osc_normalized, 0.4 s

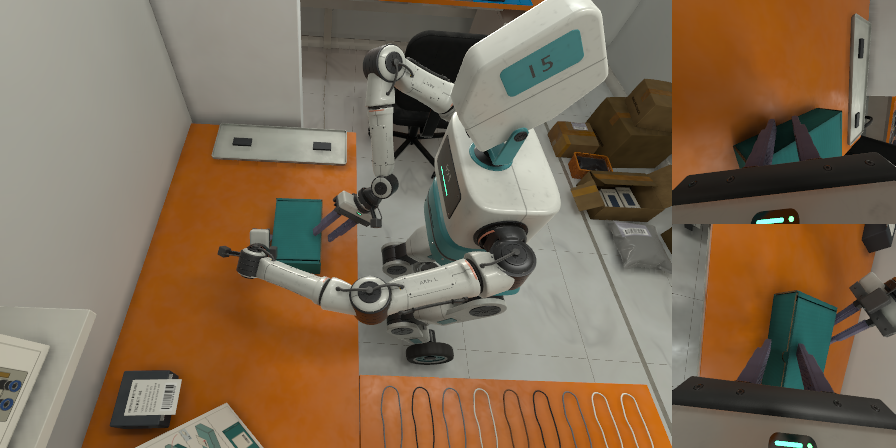R 449 16 821, 61 14 -78, 79 1 62, 48. L 621 40 790, -1 -64 -77, 1 -77 64, 30. Base. Camera 461 603 1793, -4 -54 -84, -100 -1 5

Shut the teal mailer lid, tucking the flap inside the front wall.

[-0.003, 0.000, -0.037, 0.000, 0.000, 0.000, 0.26, 0.000, 0.000, 0.000, 0.000, 0.000, 0.000, 0.53, 0.000, 0.000, 0.000]
